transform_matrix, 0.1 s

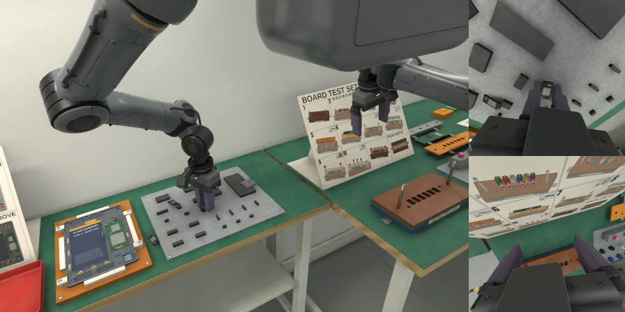R 238 -351 174, 1 -20 -98, -4 -98 20, 94. L 341 170 12, 0 0 -100, -91 -41 0, 23. Base. Camera -362 405 587, 78 -38 -49, -46 -89 -6
right matrix: 0.999 -0.041 0.007 0.238 -0.038 -0.978 -0.205 -0.351 0.015 0.204 -0.979 0.174; gripper: 0.094
left matrix: 0.410 -0.912 0.000 0.341 -0.912 -0.410 0.000 0.170 0.000 0.000 -1.000 0.012; gripper: 0.023
base: 0.000 0.000 0.000

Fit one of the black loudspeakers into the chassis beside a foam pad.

right matrix: 0.999 -0.041 0.007 0.238 -0.038 -0.978 -0.205 -0.351 0.015 0.204 -0.979 0.175
left matrix: 0.411 -0.912 0.001 0.341 -0.912 -0.411 -0.003 0.170 0.003 0.000 -1.000 0.013; gripper: 0.013
